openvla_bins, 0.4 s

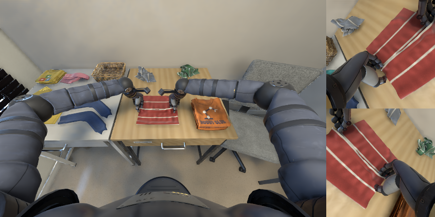R 64 2 717, 4 83 56, -21 -54 81, 31, tips 15 24 124, 21 69 125, 4 69 125, -12 70 121, -28 72 109. L -150 -3 722, -3 83 55, -18 54 -82, 31, tips 15 -24 124, 21 -70 125, 4 -70 125, -12 -70 121, -28 -72 109. Base. Head 0 52. Camera 1407, 0 -61 -79

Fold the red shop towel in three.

129 101 139 153 129 131 82 128 128 128 128 128 128 128 128 128 128 128 128 128 128 128 130 104 137 153 127 125 83 128 128 128 128 128 128 128 128 128 128 128 128 128 128 128 128 128 128 128 128
